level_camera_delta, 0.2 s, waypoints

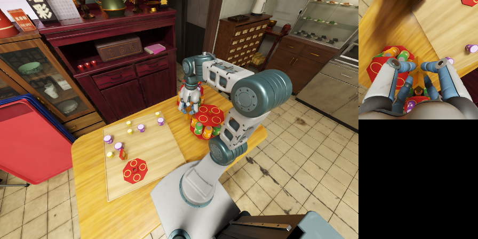R 52 510 484, -2 100 1, -58 -1 81, 25, tips 0 -22 157, 22 0 157, 0 22 158, -23 0 157. Base. Camera 1544, 0 78 63, 100 0 0

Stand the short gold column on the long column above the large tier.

R552494524501502499486t500523487i466500478m500465477r534500478 B500500500
